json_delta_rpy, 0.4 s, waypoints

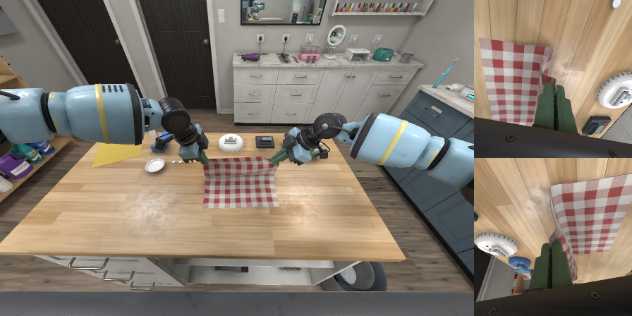R 572 -138 965, 16 57 -81, -98 1 -19, 2. L 559 116 977, 19 -21 -96, 98 0 20, 2. Base. Head 0 45. Camera 150 0 1395, 71 0 -71, 0 -100 0

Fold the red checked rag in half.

{"right": {"position": {"x": -7.1, "y": -1.1, "z": -9.5}, "rotation": {"roll": 0.1, "pitch": -1.7, "yaw": 0.2}, "grip": 0.01}, "left": {"position": {"x": -7.8, "y": 0.3, "z": -9.7}, "rotation": {"roll": 0.0, "pitch": -1.8, "yaw": -0.1}, "grip": 0.00}, "base": {"forward": 0.0, "left": -0.1, "turn_left": 0.0}}
